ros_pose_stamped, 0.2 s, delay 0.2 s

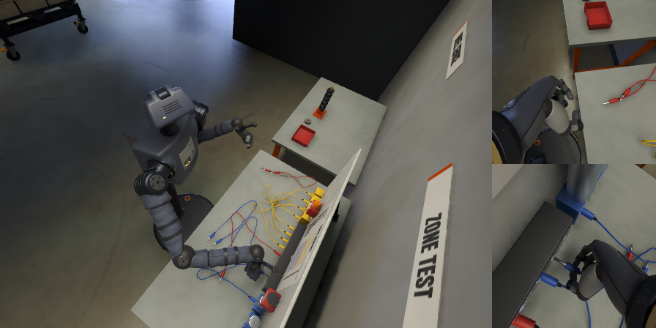R 625 -311 51, 34 40 -85, -20 -85 -48, 4, tips 18 33 106, 18 59 108, 6 45 63, -11 43 56, -22 42 51. L 364 374 138, 44 -42 -79, -9 -90 43, 14, tips 17 -27 107, 17 -67 108, 6 -44 74, -10 -40 66, -21 -39 59. Base. Camera 482 -579 1311, -8 57 -82, 95 29 11
right_pose: {position: {x: 0.6252, y: -0.3105, z: 0.0511}, orientation: {x: -0.952, y: 0.139, z: -0.146, w: 0.231}}
right_gripper: {position: 0.0035}
right_thumb: {thumb_x: 0.0176, thumb_y: 0.0332, thumb_z: 0.1062}
right_index: {index_x: 0.0182, index_y: 0.0588, index_z: 0.1083}
right_middle: {middle_x: 0.0062, middle_y: 0.0446, middle_z: 0.0630}
right_ring: {ring_x: -0.0106, ring_y: 0.0429, ring_z: 0.0555}
right_little: {little_x: -0.0222, little_y: 0.0423, little_z: 0.0508}
left_pose: {position: {x: 0.3641, y: 0.3744, z: 0.1382}, orientation: {x: 0.946, y: 0.009, z: 0.232, w: 0.226}}
left_gripper: {position: 0.0138}
left_thumb: {thumb_x: 0.0171, thumb_y: -0.0266, thumb_z: 0.1068}
left_index: {index_x: 0.0173, index_y: -0.0672, index_z: 0.1076}
left_middle: {middle_x: 0.0062, middle_y: -0.0437, middle_z: 0.0740}
left_ring: {ring_x: -0.0099, ring_y: -0.0400, ring_z: 0.0659}
left_little: {little_x: -0.0210, little_y: -0.0392, little_z: 0.0594}
base: {forward: 0.0000, left: 0.0000, turn_left: 0.000}

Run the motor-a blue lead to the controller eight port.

right_pose: {position: {x: 0.6284, y: -0.3121, z: 0.0516}, orientation: {x: -0.952, y: 0.140, z: -0.147, w: 0.230}}
right_gripper: {position: 0.0000}
right_thumb: {thumb_x: 0.0184, thumb_y: 0.0375, thumb_z: 0.1039}
right_index: {index_x: 0.0192, index_y: 0.0525, index_z: 0.1048}
right_middle: {middle_x: 0.0062, middle_y: 0.0446, middle_z: 0.0629}
right_ring: {ring_x: -0.0108, ring_y: 0.0432, ring_z: 0.0552}
right_little: {little_x: -0.0218, little_y: 0.0423, little_z: 0.0508}
left_pose: {position: {x: 0.3641, y: 0.3745, z: 0.1382}, orientation: {x: 0.946, y: 0.009, z: 0.232, w: 0.226}}
left_gripper: {position: 0.0137}
left_thumb: {thumb_x: 0.0170, thumb_y: -0.0263, thumb_z: 0.1061}
left_index: {index_x: 0.0173, index_y: -0.0668, index_z: 0.1082}
left_middle: {middle_x: 0.0062, middle_y: -0.0438, middle_z: 0.0742}
left_ring: {ring_x: -0.0100, ring_y: -0.0405, ring_z: 0.0658}
left_little: {little_x: -0.0214, little_y: -0.0391, little_z: 0.0588}
